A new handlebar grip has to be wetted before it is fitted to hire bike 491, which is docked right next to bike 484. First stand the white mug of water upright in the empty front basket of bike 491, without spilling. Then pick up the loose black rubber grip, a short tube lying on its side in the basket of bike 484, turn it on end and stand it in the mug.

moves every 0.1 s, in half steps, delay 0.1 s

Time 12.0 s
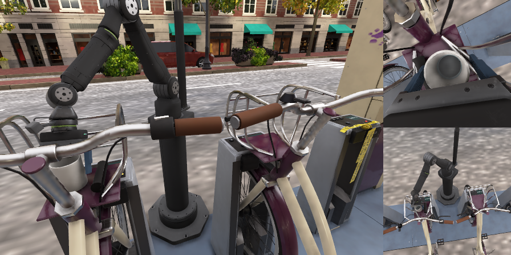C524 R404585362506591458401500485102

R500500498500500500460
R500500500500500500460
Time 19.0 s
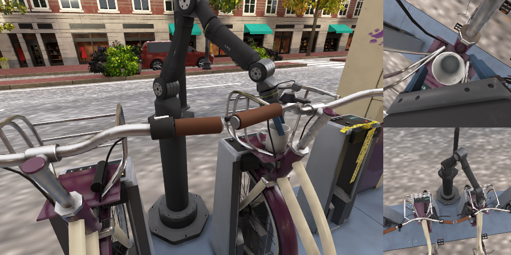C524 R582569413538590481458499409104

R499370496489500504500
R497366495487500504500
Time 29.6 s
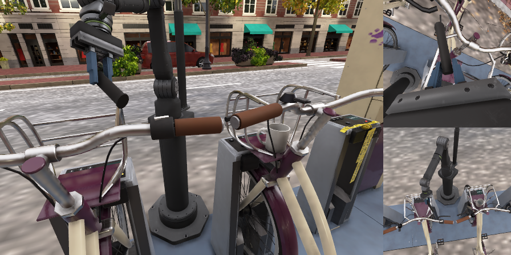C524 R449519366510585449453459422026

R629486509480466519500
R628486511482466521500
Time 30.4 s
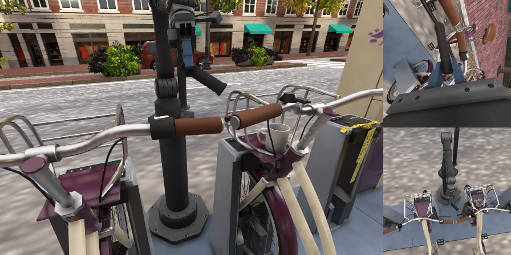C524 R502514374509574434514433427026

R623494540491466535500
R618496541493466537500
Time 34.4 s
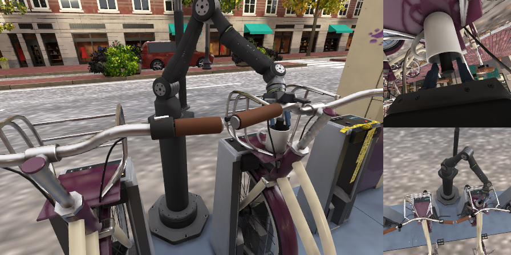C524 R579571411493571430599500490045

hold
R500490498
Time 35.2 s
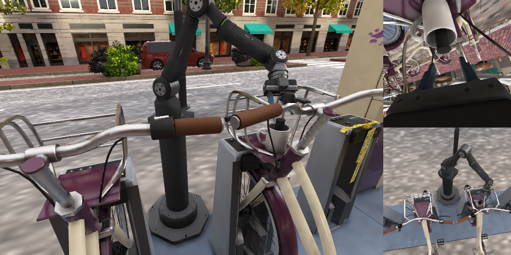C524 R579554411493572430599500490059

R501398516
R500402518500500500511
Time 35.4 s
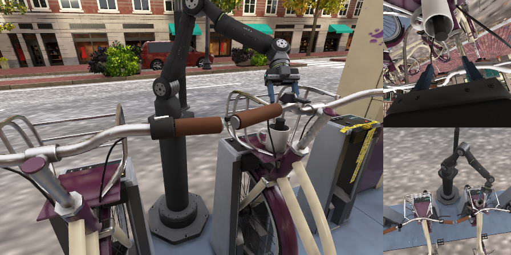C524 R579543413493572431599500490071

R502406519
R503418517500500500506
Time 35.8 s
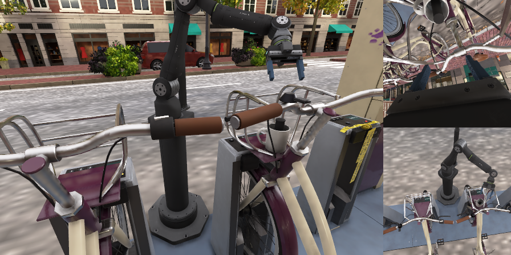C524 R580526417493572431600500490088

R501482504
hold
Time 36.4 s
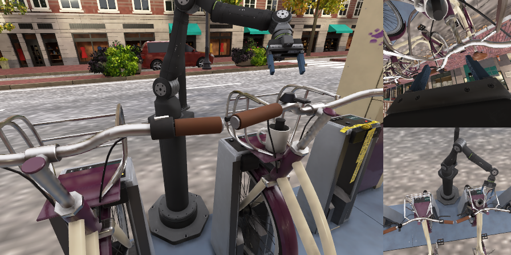C524 R580524417493572431600500490088

hold
hold
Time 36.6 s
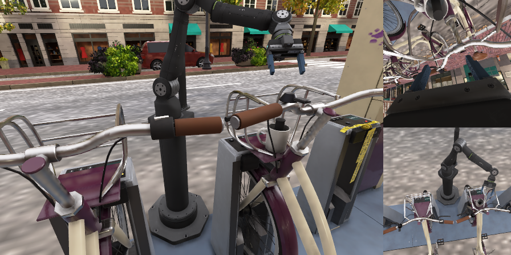C524 R580524417493572431600500490088

hold
hold
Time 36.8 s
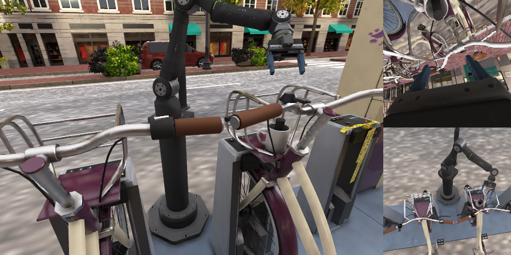C524 R580524417493572431600500490088

hold
hold
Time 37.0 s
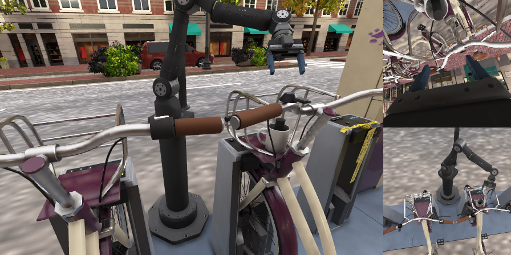C524 R580524417493572431600500490088

hold
hold
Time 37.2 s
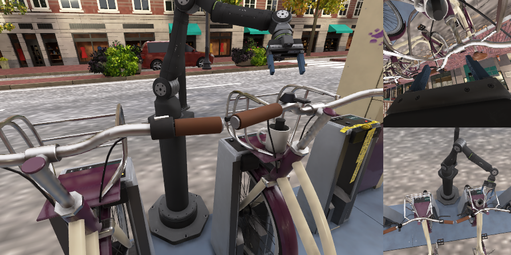C524 R580524417493572431600500490088

hold
hold
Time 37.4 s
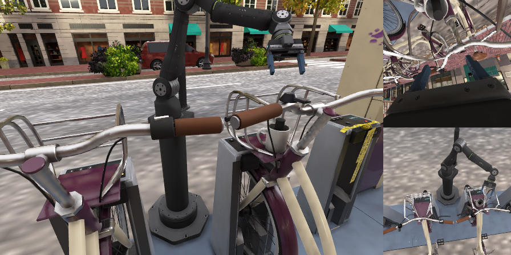C524 R580524417493572431600500490088

done
